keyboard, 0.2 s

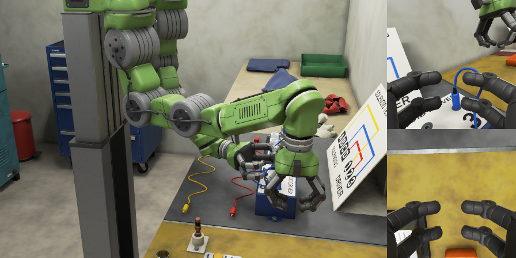R 220 541 874, 0 100 0, 97 0 -22, 24, tips 19 -20 130, 18 20 130, -18 20 130, -18 -20 130. L 208 552 1109, 66 -4 -75, -73 18 -65, 24, tips 18 20 131, 18 -20 131, -18 -20 131, -18 20 131. Base. Camera 682, 0 37 93, 100 1 0

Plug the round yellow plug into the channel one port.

L> d4 r10 w10 i4 e8 l3 x1
